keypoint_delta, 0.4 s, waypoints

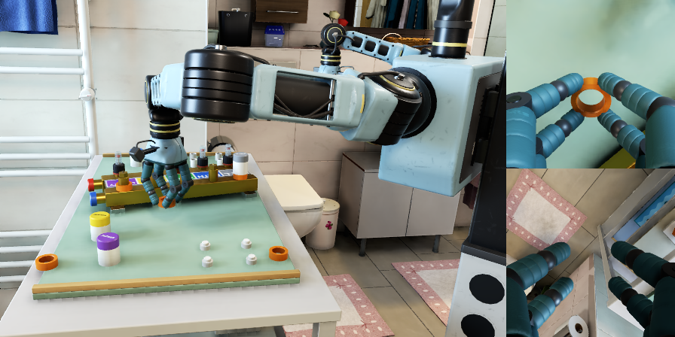R 236 245 1376, 0 100 0, -62 0 -79, 34, tips 18 -25 131, 19 25 131, -19 25 131, -19 -24 131. L -168 355 871, 0 100 0, -85 0 53, 11, tips 19 14 130, 19 -14 130, -19 -14 131, -19 15 130. Base. Camera 432, 1 31 95, 100 -4 0

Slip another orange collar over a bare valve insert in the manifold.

R500500501503500502498500495t500500500i500500500m500499500r500500500 L512452605508500493488500505t499492497i500513495m500515493r500485494 B500500500
